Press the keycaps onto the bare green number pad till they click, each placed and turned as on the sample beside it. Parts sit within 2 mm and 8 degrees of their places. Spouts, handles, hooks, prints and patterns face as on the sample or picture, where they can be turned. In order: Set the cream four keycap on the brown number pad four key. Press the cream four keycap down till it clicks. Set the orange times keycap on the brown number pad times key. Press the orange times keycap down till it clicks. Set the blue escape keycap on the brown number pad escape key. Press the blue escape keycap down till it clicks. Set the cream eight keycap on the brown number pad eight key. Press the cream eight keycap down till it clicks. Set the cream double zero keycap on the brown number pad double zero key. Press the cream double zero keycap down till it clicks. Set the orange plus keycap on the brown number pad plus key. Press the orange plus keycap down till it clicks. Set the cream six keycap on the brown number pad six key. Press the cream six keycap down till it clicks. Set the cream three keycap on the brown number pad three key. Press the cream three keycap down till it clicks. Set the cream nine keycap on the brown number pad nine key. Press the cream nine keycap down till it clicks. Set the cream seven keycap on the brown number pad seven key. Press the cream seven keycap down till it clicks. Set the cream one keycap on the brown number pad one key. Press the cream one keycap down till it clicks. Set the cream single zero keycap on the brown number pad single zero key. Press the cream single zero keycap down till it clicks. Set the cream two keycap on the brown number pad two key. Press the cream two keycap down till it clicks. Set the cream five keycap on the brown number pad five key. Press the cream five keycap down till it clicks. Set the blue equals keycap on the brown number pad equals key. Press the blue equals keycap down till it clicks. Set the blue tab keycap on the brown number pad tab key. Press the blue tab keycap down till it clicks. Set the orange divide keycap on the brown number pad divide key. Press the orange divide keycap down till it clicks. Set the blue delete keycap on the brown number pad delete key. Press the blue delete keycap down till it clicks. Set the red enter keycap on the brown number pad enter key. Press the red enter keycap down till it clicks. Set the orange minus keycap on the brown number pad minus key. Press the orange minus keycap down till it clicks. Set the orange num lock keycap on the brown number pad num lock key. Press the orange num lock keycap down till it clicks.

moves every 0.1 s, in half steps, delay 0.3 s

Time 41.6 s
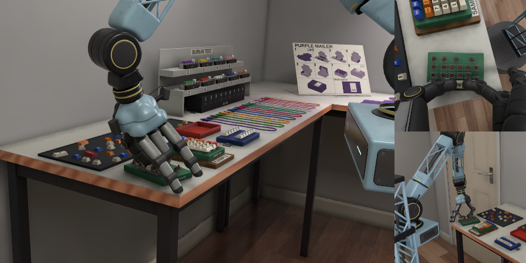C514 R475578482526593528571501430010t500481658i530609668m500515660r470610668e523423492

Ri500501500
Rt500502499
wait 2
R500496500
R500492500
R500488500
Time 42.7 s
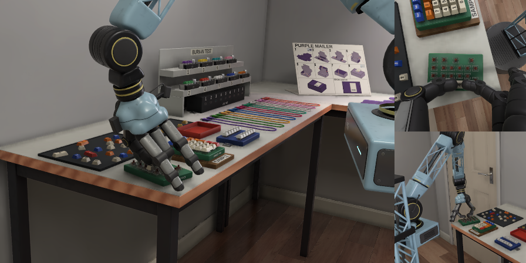C514 R475576483526593528571501430006t500483657i530610668m500513659r470610668e524422492

Rt500504501m500497501
Rt500504501m500496501
Rt500505500m500496500
R502502500t500505500i500501499
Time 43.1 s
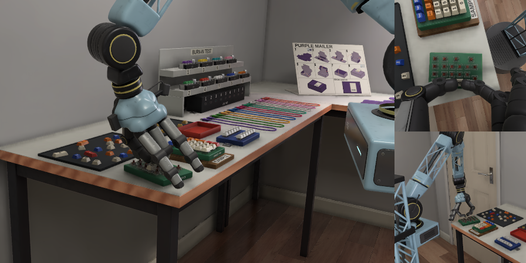C514 R475575482526593528571501430004t500484657i530617663m500511660r470618663e524421492

R504504502498500498500t500500499
R504510502t500501499i500496503m500496498r500497502
R502514502i500494505r500495504
R500514498m500496498r500493506
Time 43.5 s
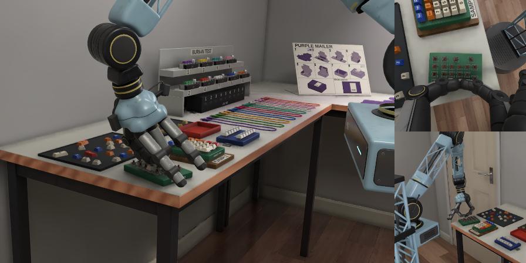C514 R475575482526593527571501430000t500488658i530624657m500508661r470624657e524421492

R500512498i500495504m500496498r500493505
R500516500t500503499i500494504m500494497r500492506
R500518500t500504499i500492506m500492497r500492506
R500516500i500492505m500492497r500492505
